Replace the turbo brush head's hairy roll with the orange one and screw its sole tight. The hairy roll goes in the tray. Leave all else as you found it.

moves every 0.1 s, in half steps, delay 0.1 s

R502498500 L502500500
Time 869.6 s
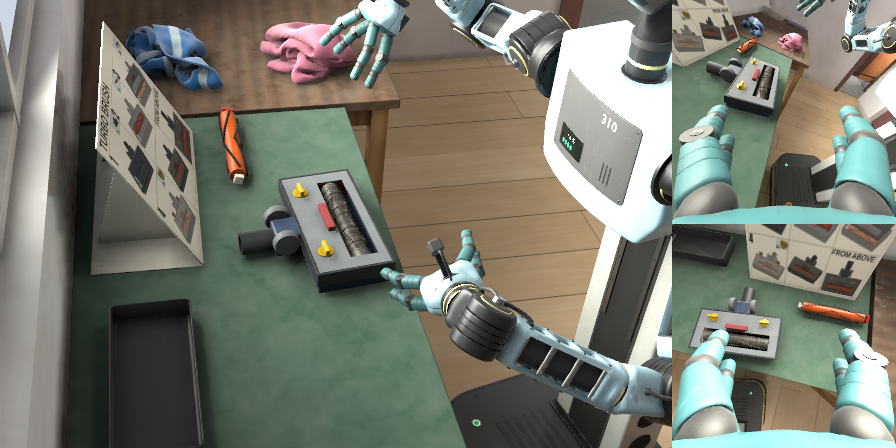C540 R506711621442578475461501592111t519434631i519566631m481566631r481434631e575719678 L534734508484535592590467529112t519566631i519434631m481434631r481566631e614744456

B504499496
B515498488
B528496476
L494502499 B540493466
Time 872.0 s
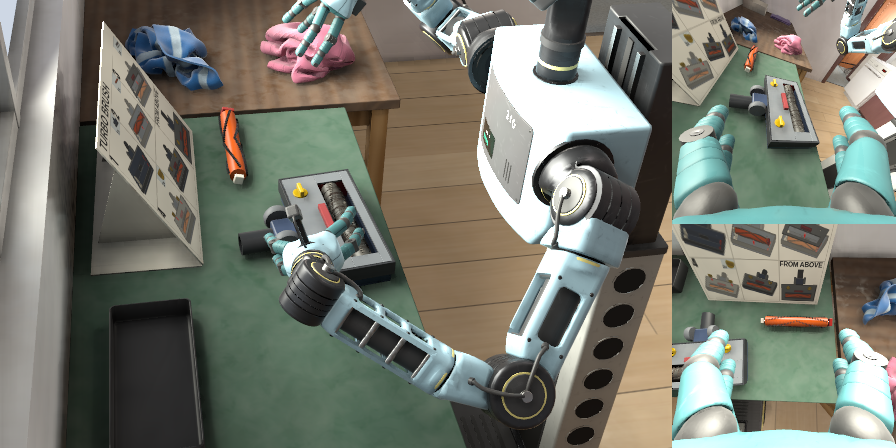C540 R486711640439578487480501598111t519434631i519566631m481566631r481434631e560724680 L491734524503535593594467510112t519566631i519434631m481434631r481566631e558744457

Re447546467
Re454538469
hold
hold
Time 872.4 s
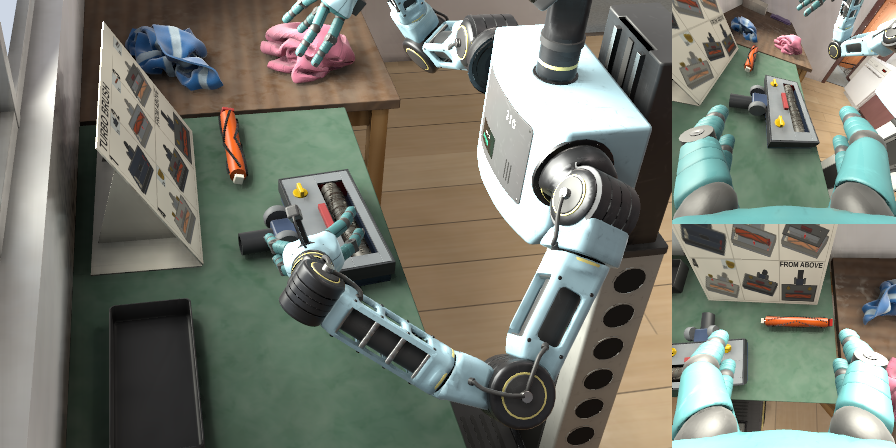C540 R486711640438578487480501598111t519434631i519566631m481566631r481434631e551733674 L491734524503535593594467510112t519566631i519434631m481434631r481566631e558744457

hold
hold
R483506484488508501500t500508500i500492500m500492500r500508500e508492508 L505508511484500502500t500492500i500509500m500509500r500492500
R459512466473516501500t500512500i500488500m500488500r500512500e517480516 L507518525466502503500t500488500i500512500m500512500r500488500
R429522441452528501500t500511500e514474519 L512528542443502504500t500488500i500512500m500512500r500488500
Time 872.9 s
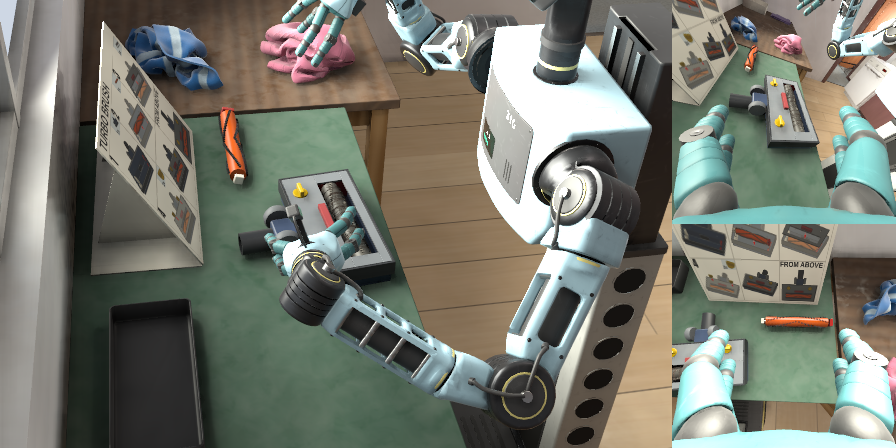C540 R484712639438577486482504598108t519438632i519562632m481562632r481438632e551731675 L491735525503540592594467511108t519562631i519438631m481438631r481563631e557743456

R410528425438536501500t500511499i500489499m500489499r500511499e499478511 L515536554429502506500t500489500i500511500m500511500r500489500
R405538413428542495500t500511500i500489500m500489500r500511500 L515542560419502506500t500489500i500511500m500511500r500489500
R407544406426544490500t500511500i500489500m500489500r500511500 L516544564415504507500t500489500i500511500m500511500r500489500
R427552402431548478500t500512500i500488500m500488500r500512500 L516546564413504508500t500489500i500511500m500511500r500489500
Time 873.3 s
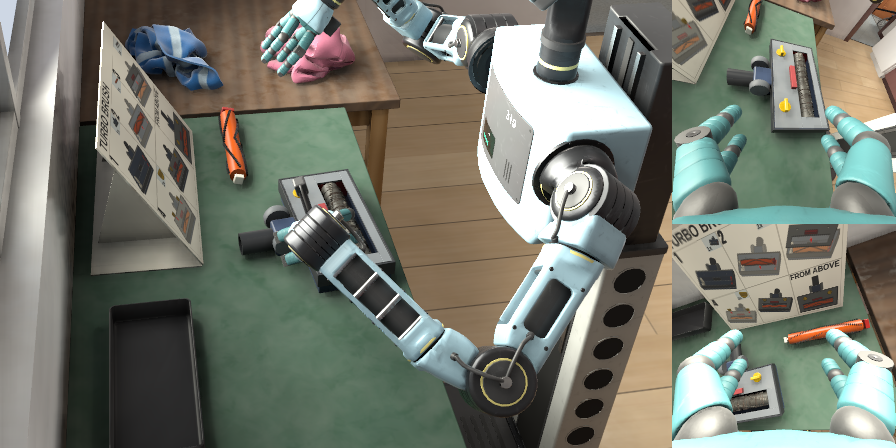C540 R471716628436573475500532595083t519451631i519550631m481550631r481450631e551728677 L493741532503569573595475520083t519549631i519450631m481450631r481551631e550738457

R448560403438550465500t500512500i500489500m500489500r500511500e441492481 L518544565413504508500t500489500i500511500m500511500r500489500e397432571
R480566408452552453500t500512500i500489500m500489500r500511500e428508466 L517542562417504507500t500489500i500511500m500511500r500489500e400412574
R508572410465554443500t500512500i500488500m500488500r500512500e421524449 L515538554423504507500t500488500i500511500m500511500r500489500e408400578
R537576417482554436500t500512500i500488500m500488500r500512500e419528440 L511532540439502505500t500488500i500512500m500512500r500488500e432410569
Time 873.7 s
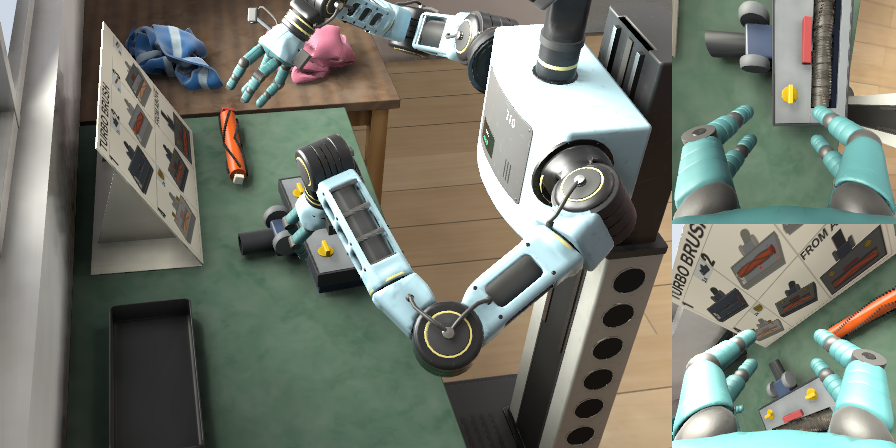C540 R461726612441574467534560573056t519465631i519538631m481538631r481462631e541725674 L495750543502595530596490526057t519536631i519462631m481462631r481538631e533727467

R557576424496552433500t500508500i500488500m500488500r500512500e421526433 L510522526457502504500t500489500i500512500m500512500r500488500e455430554
R574576431508550431500t500505500i500495500m500495500r500505500e426508438 L506512513478500502500t500494500i500511500m500511500r500489500e476458532
R582576437518550432500t500503500i500494500m500494500r500506500e428488443 Lt500496500i500506500m500506500r500494500
R582572444524548437500t500504499i500495499m500495499r500505499e434478450 Lt500496499i500504499m500504499r500496499
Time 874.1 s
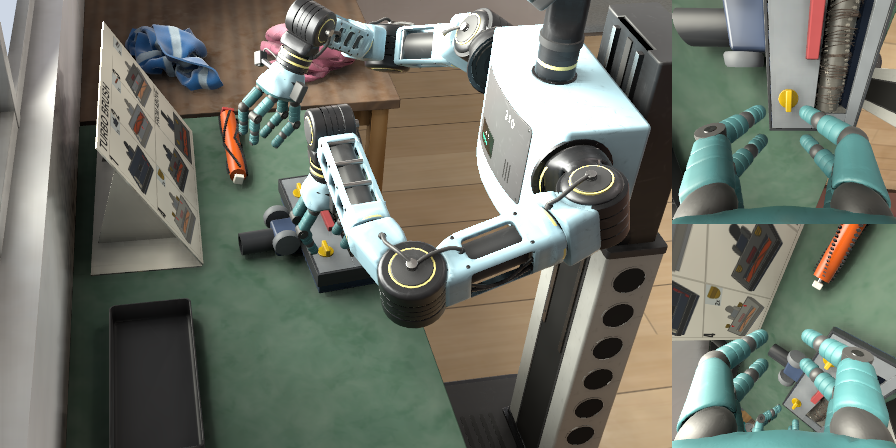C540 R471742598468592479578538550032t519477631i519525631m481525631r481475631e525729662 L496755548500600500596500527030t519522631i519476632m481476632r481524632e523714478

R575566450525544443500t500511497i500483495m500483495r500517495e441476454 Lt500499500
R560552462521536457500t500504499i500494498m500494498r500506498e456478462
R542536474516526468500t500498501i500501501m500501501r500499501e468480474 Lt500501500r500499500
R525520487i500506502m500506502r500494502
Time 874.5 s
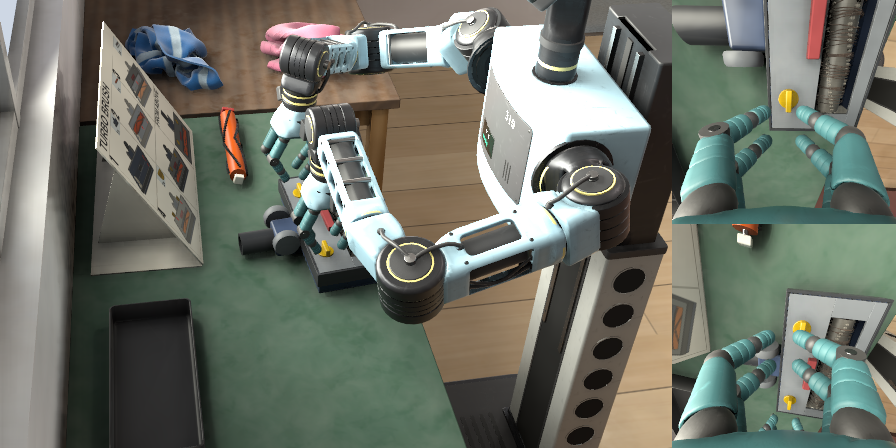C540 R483753590495600498595506531014t519484630i519515629m481515629r481485629e517725655 L496755548500600500596500527026t519521631i519479631m481479631r481521631e523713478

hold
hold
hold
R502498499500500500500
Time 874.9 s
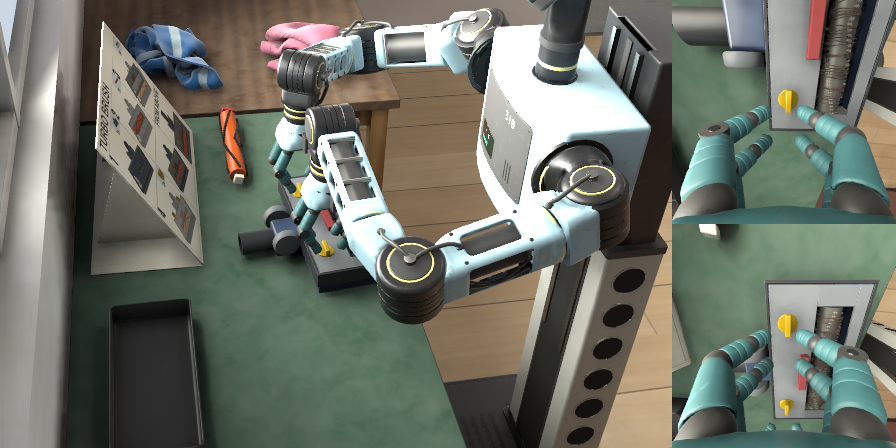C540 R485755589500600500596500527025t519479631i519520631m481520631r481480631e516724654 L496755548500600500596500527026t519521631i519479631m481479631r481521631e523714478

hold
hold
R501498498
R503498497 L506500498
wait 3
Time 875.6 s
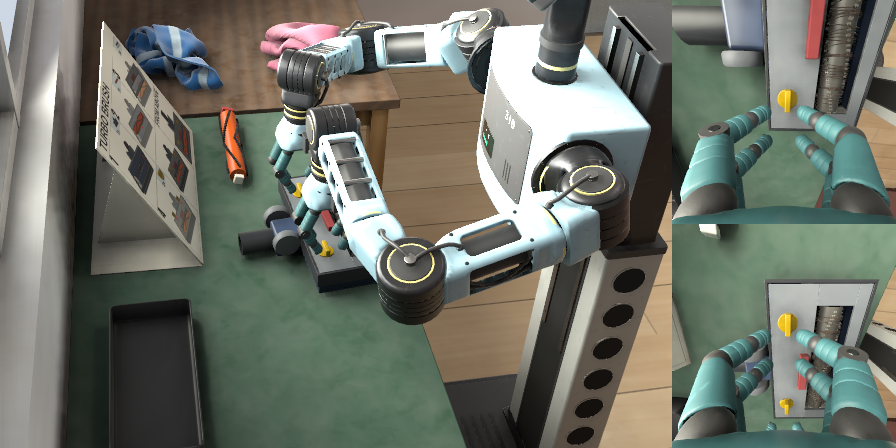C540 R485755589500600500596500527025t519479631i519520631m481520631r481480631e516724654 L497755548500600500596500527026t519521631i519479631m481479631r481521631e523714478

L502498499
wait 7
R506510500500502500500t500503499i500497499m500497499r500503499e502492508 L506512498t500498499i500503499m500503499r500496499e499494496
R509522502t500510497i500486496m500486496r500514496e506488515 L508526500t500489496i500517494m500517494r500483494e500488494
R509532502t500505499i500494499m500494499r500506499e507486517 L508534500t500496499i500506499m500506499r500494498
R507534502500502500500t500510497i500485495m500485495r500515495e508494514 L506534500t500489496i500516494m500516494r500483493
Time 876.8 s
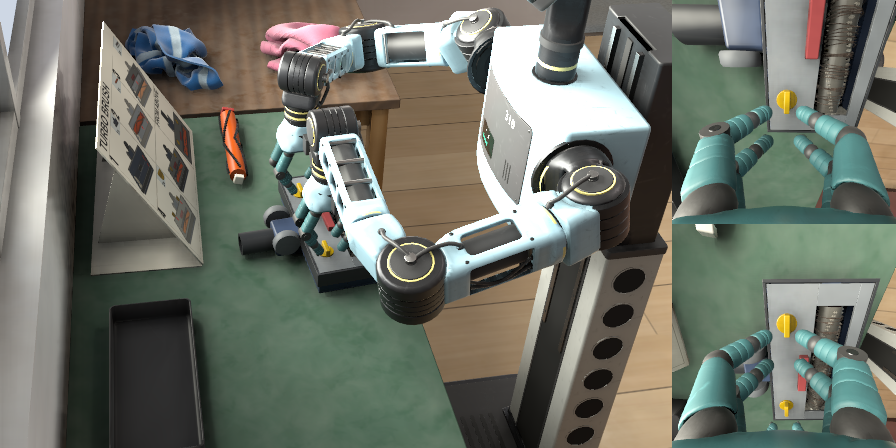C540 R486756589500600500597500526019t519482630i519517630m481517630r481483630e517723655 L497757548500600500596500527019t519518630i519483630m481483630r481517630e523713477

R504530501t500501501i500500502m500500502r500500502e505496509 L504530501t500500502i500498503m500498503r500502503
R504524499i500500502m500500502r500500502e504500505 L504526499i500498503m500498503
R502514499t500500502i500502503m500502503r500498503e503502503 Lt500502503i500497504m500497504r500504504
R502508499t500502501i500505502 Lt500498501i500495502m500500502r500500502
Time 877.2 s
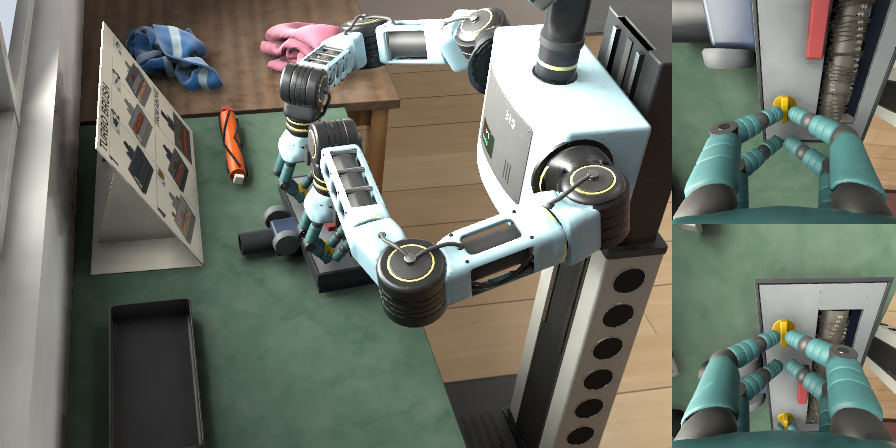C540 R486762590500600500597500525006t519488630i519510629m481510629r481490629e518722657 L498762548500600500596500527007t519513630i519490629m481490629r481510629e524714477

Rt500502500i500501500 L502502499t500497501m500502501
Rt500508496i500485493m500486493r500514493 Lt500496499i500507498m500507498r500494498
Rt500518491i500470484m500472484r500528484 Lt500496498i500509497m500507497r500493497
Rt500521488i500467479m500469479r500531479
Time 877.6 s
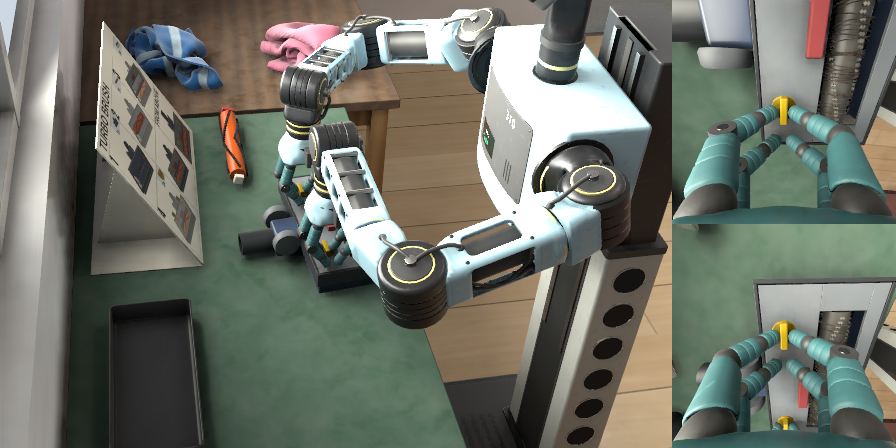C540 R487763590500600500597500525003t519490630i519510630m481506629r481494629e518723657 L498763548500600500596500527007t519512631i519489630m481492630r481508630e524714477

R504498499500486500500i500470481m500473482r500527482
R508498500500460500500t500519490i500471482m500474483r500526483
R512498505500428500500t500518490m500475483r500525483
R515498508498398501500i500472483m500475484r500525484
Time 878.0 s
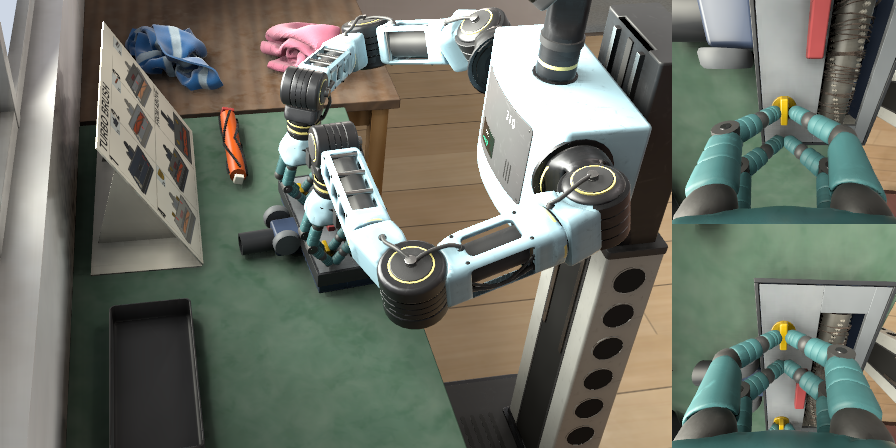C540 R487763590500600500593500538001t519491629i519509630m481505628r481495628e518722658 L498763548500600500596500527006t518513631i519490630m481493629r481507629e524714477

R516498512498378501500t500518491m500476484r500524484
R515498517500368500500t500517491
R511498518500364500500
R508498521500364500500
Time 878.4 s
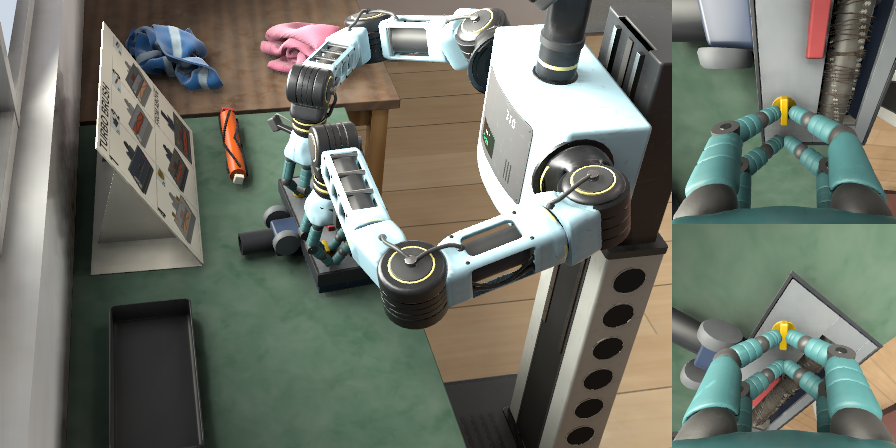C540 R489763592500600500555500583001t519491629i519509630m481505628r481495628e520720661 L498763548500600500596500527006t518512630i519490630m481493629r481507629e524714477

R503498520500364500500
R500498521500364500500
R495498520500364500500
R490498517500364500500
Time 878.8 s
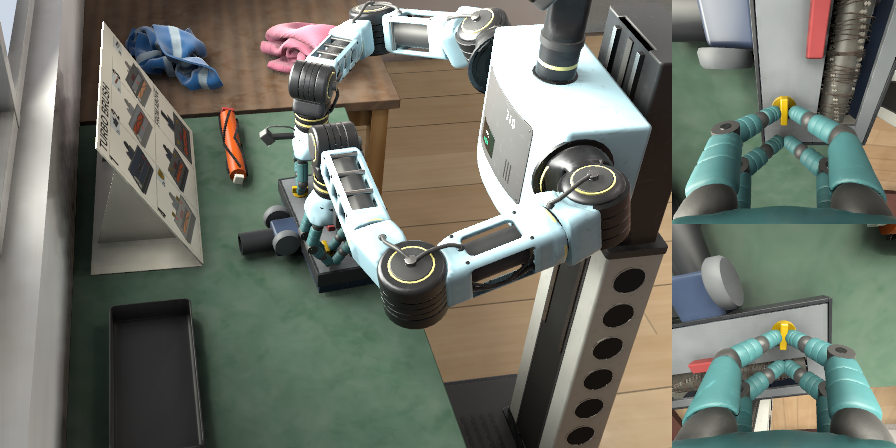C540 R490763595500600500479500598001t519491629i519509630m481505628r481495628e522718664 L498763548500600500596500527006t518512630i519490630m481493629r481507629e524714477

R488498516500364500500 Lt500494498i500508497m500505498r500496498
R485498513500364500500 Lt500495499i500507498m500503499r500497499
R484498509500374500500
R485498504500392500500
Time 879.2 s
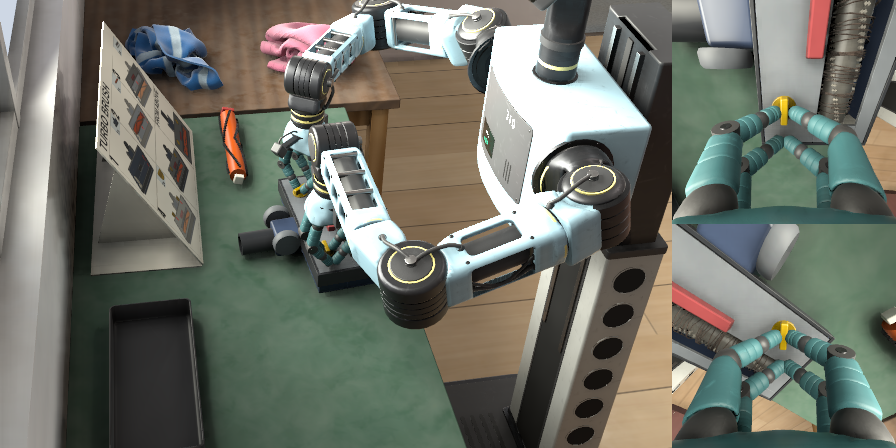C540 R487763598500600500411500545001t519491629i519509630m481505628r481495628e523715666 L498763548500600500596500527006t518512631i519490630m481494629r481507629e524714477

R490498501500422500500t500509496i500485493m500487493r500513493
R496498499500456500500t500501500i500501500m500501500r500499500
R502492499500498500500t500498500i500502500m500502500r500498500
R508482498500538500500t500496500i500504500m500504500r500496500
